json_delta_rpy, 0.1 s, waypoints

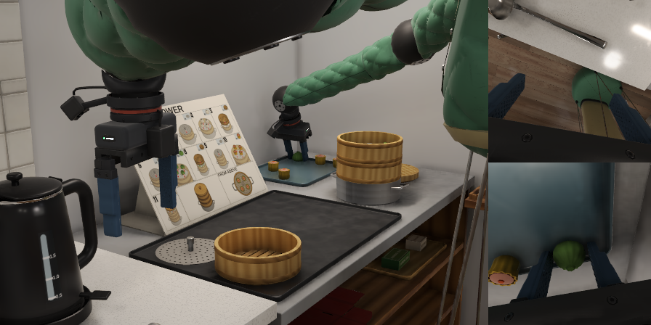R 797 -889 20, -5 -34 -94, 99 -16 0, 46. L 481 406 265, 0 0 -100, 0 -100 0, 110. Base. Camera 2 1055 529, 44 -86 -25, -89 -45 -1

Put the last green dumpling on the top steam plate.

{"right": {"position": {"x": 0.3, "y": 0.2, "z": -0.1}, "grip": 0.36}, "left": {"position": {"x": 0.2, "y": 0.1, "z": -0.1}, "rotation": {"roll": 0.0, "pitch": -0.1, "yaw": 0.0}}}
